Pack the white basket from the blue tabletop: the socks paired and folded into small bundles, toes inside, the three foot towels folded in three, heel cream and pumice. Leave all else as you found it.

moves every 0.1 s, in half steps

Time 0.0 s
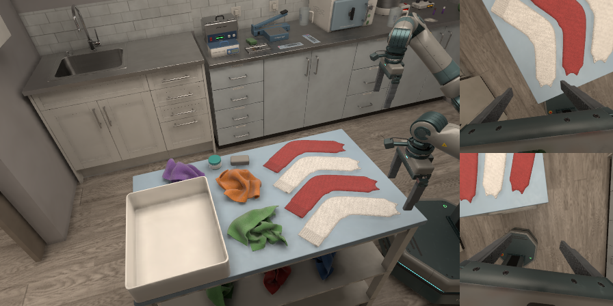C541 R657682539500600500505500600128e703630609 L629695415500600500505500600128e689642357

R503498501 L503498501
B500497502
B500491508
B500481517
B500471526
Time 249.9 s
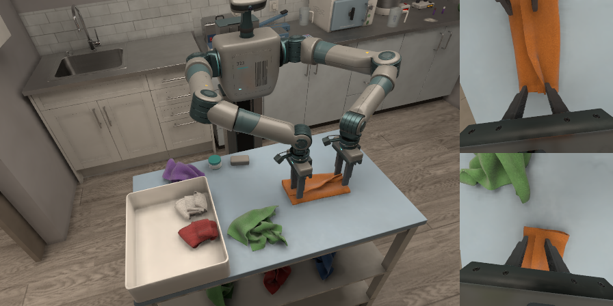C541 R551724443501600495477505597044e471633468 L597722456501600495475505597047e644636528

R503498484 L506494479
R501498485 L504496480
R502498487 L504498480
R502498487 L504500482
R503500489 L504502482
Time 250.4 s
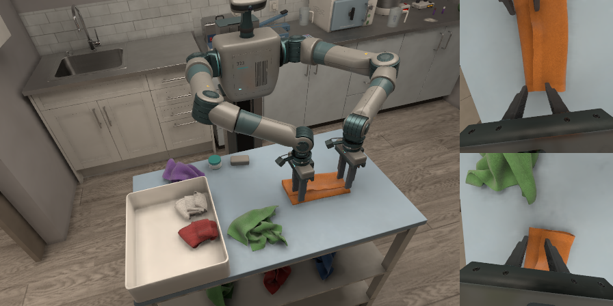C541 R552724440501600495477505597044e472634469 L599721452501600495475505597047e642637526

R501500491 L503504484
hold
R499498498
hold
L498498501
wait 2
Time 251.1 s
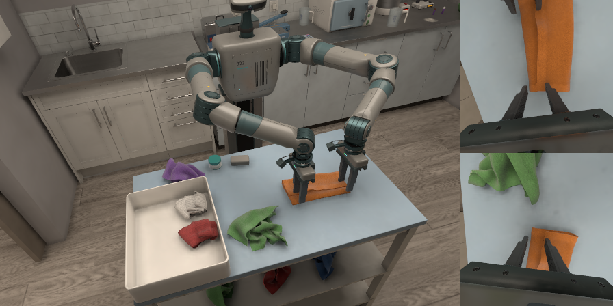C541 R553724438501600495477505597044e473634469 L599722449501600495475505597047e641638525

R496484508e507486502 L497488509
R494474519501500502506e497480503 L494480519500500500503
R487472536503502501500e492478501 L489480531503502501500
R481484551505504503504 L482490542507506502504
R479496558507506502500 L479502545509508501500
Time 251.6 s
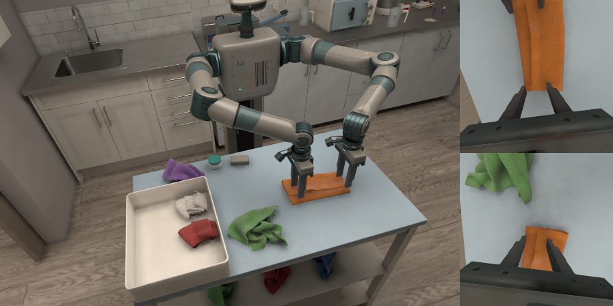C541 R551721444500600496478504597055e471630469 L598720454501600497477504597054e643636527

R479506558509506501500 L479510543509510501500
R485512543507506502500 L484516533e499508498
R491516528 L489518523504504501500e497504497
Le497506497
R496508508 L497506505
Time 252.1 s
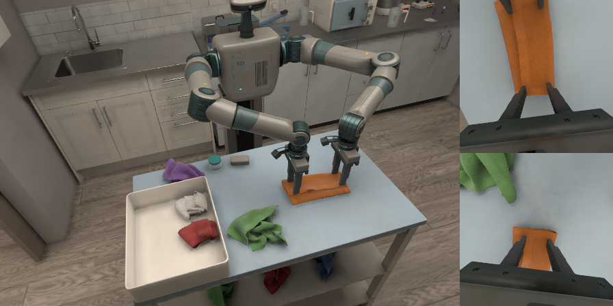C541 R549723451499600500481500598055e469630468 L595723459500600500481500598054e643637528

hold
hold
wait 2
R498504501 L497506503
R498512501 L497514503
R499520503 L499520503
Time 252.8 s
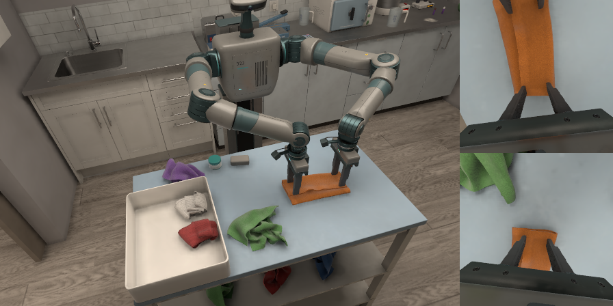C541 R549725451499600500481500598055e469631468 L595725460500600500481500598054e643638527

R499522503 L498520501
R499518503 L498518501
R498514501 L498514501
L499510503
R498508501 L499508503
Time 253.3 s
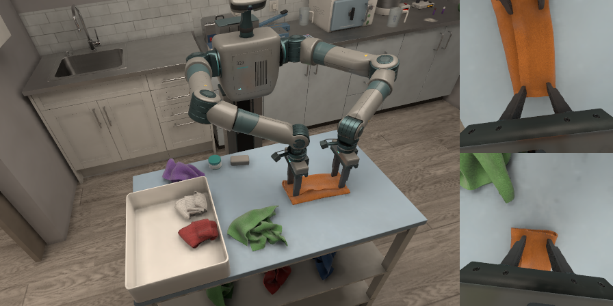C541 R549727451500600500481500598054e470633468 L595727460500600500481500598054e643640527

hold
R496508501
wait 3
R496508501500498500495 L499508503500500500495
L499506503
hold
L499508503
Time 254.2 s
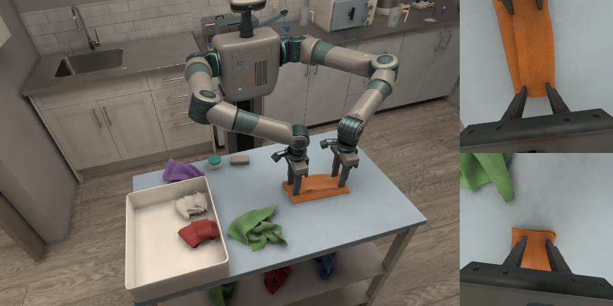C541 R549727451500600500481500598050e470633468 L595727460500600500481500598049e643640527

R496506501500500500495 L499508503500500500496
hold
R496508501 L499506503500500500497
L499508503
R496508501498500501495 L499508503502500499497
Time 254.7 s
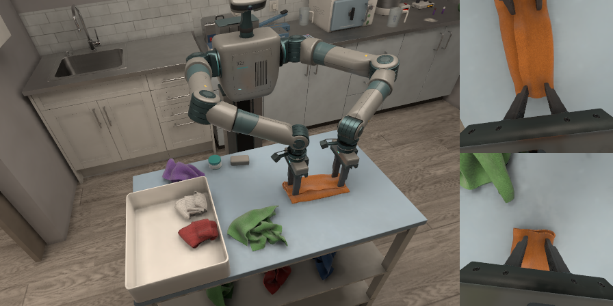C541 R549727451500600500481500598041e469633468 L595727460500600500481500598040e643640527

hold
hold
L499506503500500500500
R496508501500498500495 L499508503500500500495
hold
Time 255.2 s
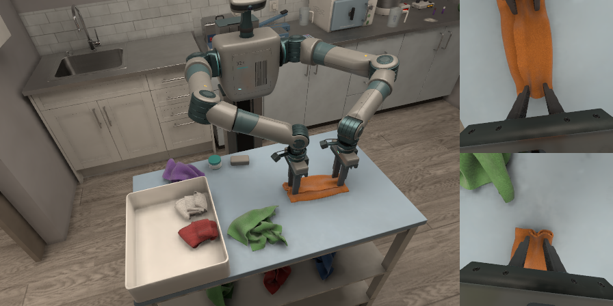C541 R549727451500600500481500598036e469633468 L595727460500600500481500598036e643640527

L501508502
hold
R496508501501500502495 L501508502500500500495
hold
R496510501501500502497
hold
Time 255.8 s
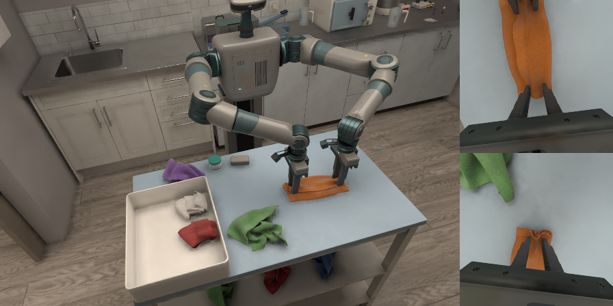C541 R549727451500600500481500598030e470633468 L595727459500600500481500598031e643640527

R496508501500500500496 L501508502500500500494
hold
hold
hold
R496510501498500501495 L499508503502500499495
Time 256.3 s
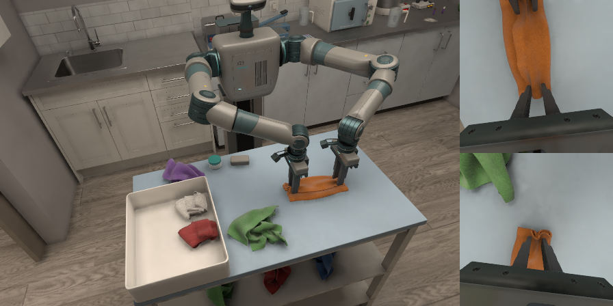C541 R549727451500600500481500598027e469633468 L595727459499600500481500598026e644640527

hold
R496508501
hold
R496508501500500500494 L501508502499500498494
hold
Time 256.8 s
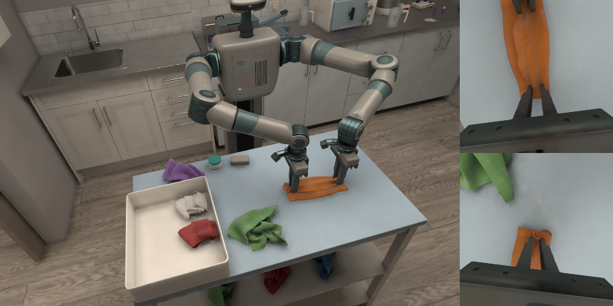C541 R549727451500600500481500598018e469633468 L595727459500600500481500598019e643640527

hold
hold
R496508501501500502494 L501508502500500500493
hold
hold
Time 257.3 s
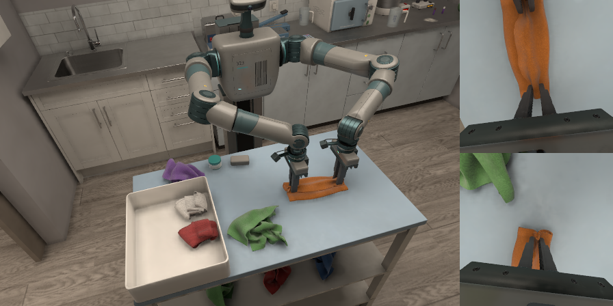C541 R549727451500600500481500598014e469633468 L595727459500600500481500598017e643640527

hold
R496510501500500500493 L501508502502500499491
R496510501500500500493 L501508502502500499491
R496508501 L501508502502500499492
L501508502500500500492
